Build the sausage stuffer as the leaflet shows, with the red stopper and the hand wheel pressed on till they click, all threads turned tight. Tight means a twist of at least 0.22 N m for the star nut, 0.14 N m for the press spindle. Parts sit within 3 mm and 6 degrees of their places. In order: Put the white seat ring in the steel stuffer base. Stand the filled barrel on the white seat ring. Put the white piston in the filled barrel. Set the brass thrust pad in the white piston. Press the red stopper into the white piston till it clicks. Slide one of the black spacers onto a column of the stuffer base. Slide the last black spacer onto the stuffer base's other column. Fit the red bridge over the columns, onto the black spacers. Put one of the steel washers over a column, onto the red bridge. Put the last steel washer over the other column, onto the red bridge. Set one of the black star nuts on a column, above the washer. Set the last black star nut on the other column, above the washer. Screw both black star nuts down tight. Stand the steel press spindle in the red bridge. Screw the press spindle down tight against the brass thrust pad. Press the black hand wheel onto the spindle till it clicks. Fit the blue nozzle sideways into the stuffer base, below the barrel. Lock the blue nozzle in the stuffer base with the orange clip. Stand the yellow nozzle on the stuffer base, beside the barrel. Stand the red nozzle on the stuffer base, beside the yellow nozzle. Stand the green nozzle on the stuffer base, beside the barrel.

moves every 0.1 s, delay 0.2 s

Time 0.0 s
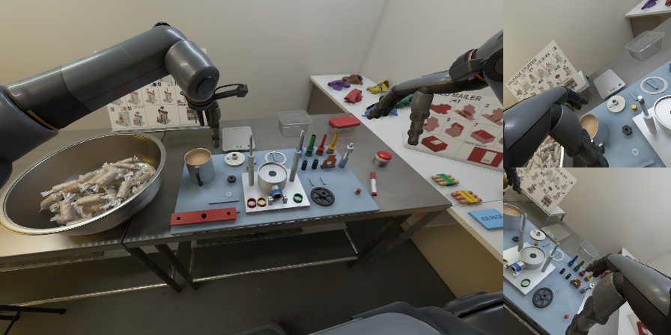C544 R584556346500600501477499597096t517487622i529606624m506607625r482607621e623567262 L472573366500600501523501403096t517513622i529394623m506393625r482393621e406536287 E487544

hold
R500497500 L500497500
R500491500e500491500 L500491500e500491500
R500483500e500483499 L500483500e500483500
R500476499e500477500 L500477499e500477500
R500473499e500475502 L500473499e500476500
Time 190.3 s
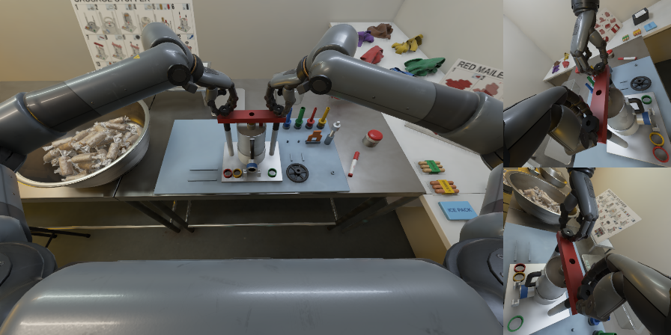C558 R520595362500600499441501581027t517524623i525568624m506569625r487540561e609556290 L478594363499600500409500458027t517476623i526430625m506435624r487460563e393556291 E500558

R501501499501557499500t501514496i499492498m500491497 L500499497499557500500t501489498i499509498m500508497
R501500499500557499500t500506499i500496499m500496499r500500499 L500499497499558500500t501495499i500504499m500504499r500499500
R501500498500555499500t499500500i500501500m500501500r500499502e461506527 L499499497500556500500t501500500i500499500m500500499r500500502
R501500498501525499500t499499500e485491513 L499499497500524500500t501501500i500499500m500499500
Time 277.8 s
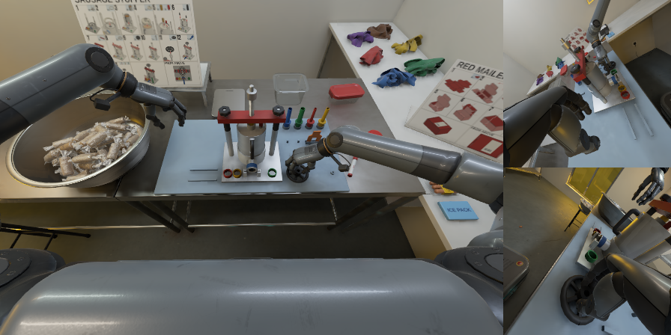C558 R546654341499600501401499511025t517525623i525564625m506570625r487540566e617567276 L434604357500600501405500468042t517483623i526423624m506424624r487459566e378552270 E500558

Rt503528490i499486494m500487495
R500499500i499485495m500491497r500500497
R498491500i499484494m500491497r500500497
R495479500t503525491
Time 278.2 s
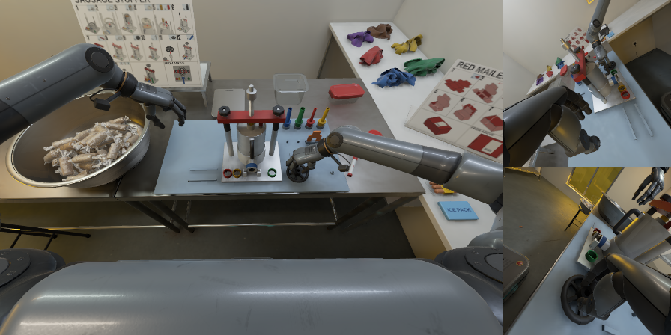C558 R546654341500600501401500511018t517530623i525563625m506565623r487540563e617567276 L434604357500600501405500468042t517483623i526423624m506424624r487459566e378552270 E500558

R489464499r500500497
R484455497
R482450497m500490496r500501497
R481449498
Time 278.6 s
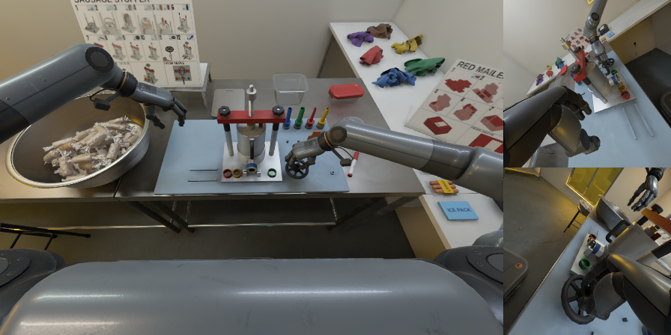C558 R542641340500600501401500511017t516530623i525563625m506566623r487540560e618562275 L434604357500600501405500468042t517482623i526423624m506424624r487459566e378552270 E500558

R481449499e500478506
R481448500r500501499
R482449502
R483449503
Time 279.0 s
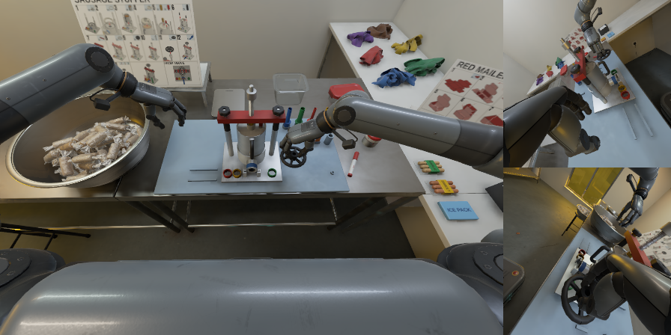C558 R534618340500600501401500511017t516530623i525563625m506565623r487542558e619553277 L434604357500600501405500468042t517483623i526423624m506424624r487459566e378552270 E500558

R484448504
R484447506
R484448508
R484449510e488486517
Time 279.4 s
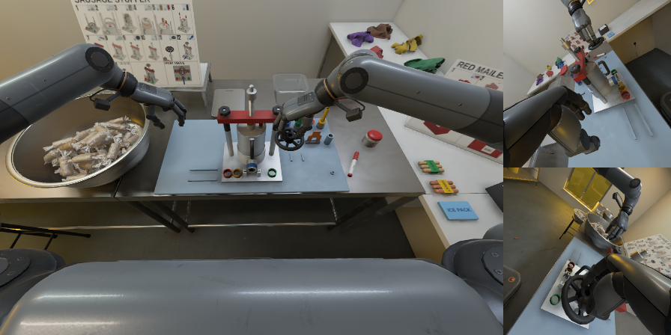C558 R527596342500600501401500511017t516530623i525563625m506565623r487542557e617547281 L434604357500600501405500468042t517483623i526423624m506424624r487459566e378552270 E500558

R483450513e484486522
R480452516e480488525
R475459521e474490529
R469467525
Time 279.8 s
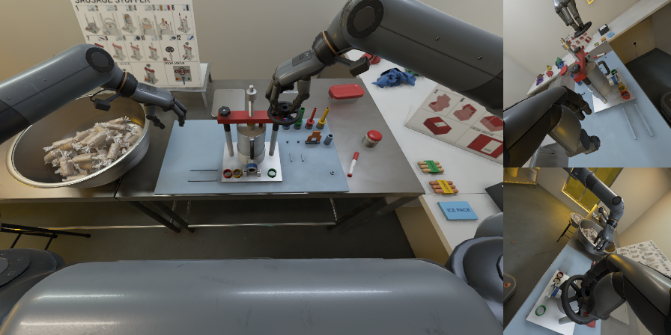C558 R519575347500600500401500511017t516530623i525563625m506565623r487542557e610542290 L434604357500600501405500468042t517483623i526423624m506424624r487459566e378552270 E500558

R464480529
R463493529
R470503523t505525491r500501499
R481509515
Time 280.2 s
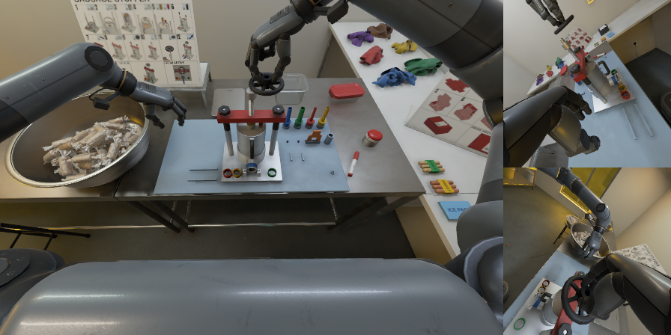C558 R505565359500600500401500511017t516530623i525563625m506565623r487542557e595539303 L434603357500600501405500468042t517483623i526423624m506424624r487459566e378552270 E500558

R492508507
hold
hold
hold
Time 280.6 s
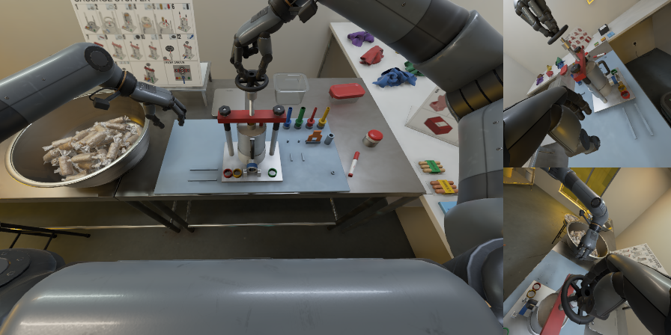C558 R500568363500600500401500511017t517530623i525563625m506565623r486543556e590540307 L434603357500600501405500468042t517482623i526423624m506424624r487459566e378552270 E500558

hold
R499501500501500501500
R500502499501500502500
R501503499
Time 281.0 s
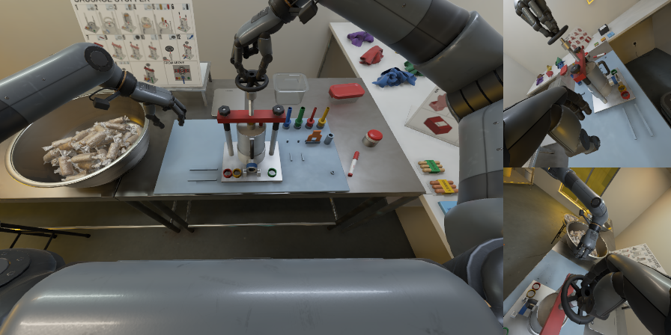C558 R500567363500600501401500511017t517530623i525563625m506565623r486543556e590541307 L434603357500600501405500468042t517483623i526423624m506424624r487459566e378552270 E500558

R501503499
R500504499
R499504500
R499504500
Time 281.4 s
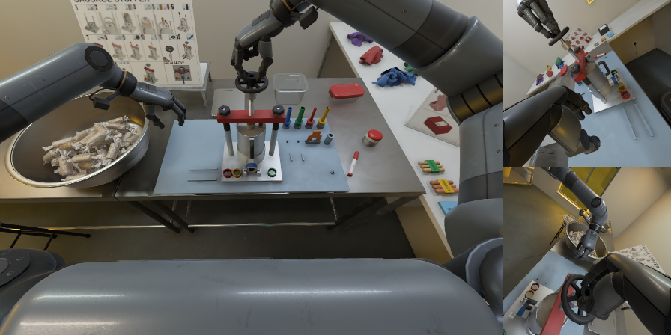C558 R500569363498600501401498511017t517530623i525563625m506565623r486543556e591542306 L434603357500600501405500468042t517483623i526423624m506424624r487459566e378552270 E500558

R500505500
R501506500
R501505500
R500504500
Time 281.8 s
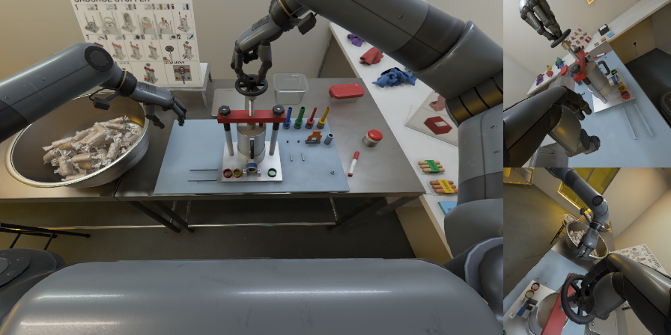C558 R500571363498600501401498511017t517530623i525563625m506565623r486543556e591543306 L434603357500600501405500468042t517483623i526423624m506424624r487459566e378552270 E500558

R500503500
hold
hold
hold
